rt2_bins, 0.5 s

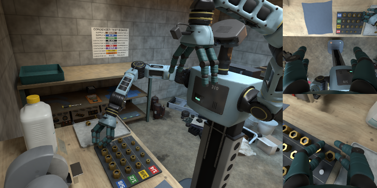R 631 -158 54, 56 32 -77, 50 -87 0, 21, tips 19 -19 131, 19 18 131, -19 20 131, -19 -20 131. L 443 158 452, 0 0 -100, 0 -100 0, 112, tips 19 66 131, 19 -66 131, -19 -66 131, -19 66 131. Base. Camera 819 489 581, -49 -78 -38, -86 52 5

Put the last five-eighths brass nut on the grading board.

0 128 128 122 128 128 128 206 128 128 128 128 128 128 128 127 128 128 129 128 128 128 128 128 128 128 0 128 128 128 128 128 128 128 128 128 128 128 128 128 128 128
